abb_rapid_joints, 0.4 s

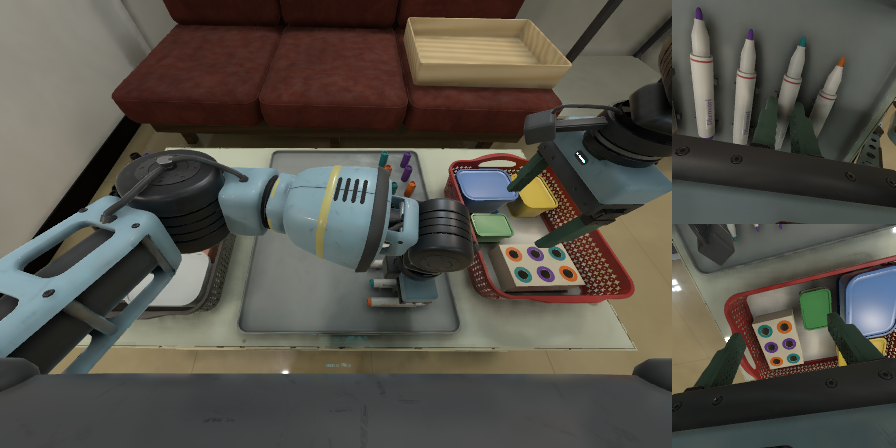R joints 131 64 -72 124 95 -103 -31, 497 -298 183, -1 -1 -100, 100 1 -1, 92. L joints 123 -7 -96 93 75 -87 12, 434 -125 16, 0 0 -100, -100 0 0, 15. Torso joints 29. Base. Head 0 60. Camera 309 0 469, 50 0 -87, 0 -100 0
T_ROB_R: MoveAbsJ [130.7,64.4,-71.6,124.0,94.7,-102.6,-30.8], vmax, fine, tool0;
T_ROB_R: g_MoveTo 91.7;
T_ROB_L: MoveAbsJ [122.5,-7.3,-96.2,93.0,74.7,-86.7,11.6], vmax, fine, tool0;
T_ROB_L: g_MoveTo 14.9;
Set_torso [28.6];
Set_base [0.0,0.0,0.0];
Set_head [0.0,60.0];

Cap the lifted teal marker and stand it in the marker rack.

T_ROB_R: MoveAbsJ [129.0,57.1,-73.4,118.5,90.7,-101.3,-29.7], vmax, fine, tool0;
T_ROB_L: MoveAbsJ [124.7,-0.1,-92.2,102.3,75.6,-86.1,13.0], vmax, fine, tool0;
T_ROB_L: g_MoveTo 0.0;
Set_base [0.0,0.2,0.0];
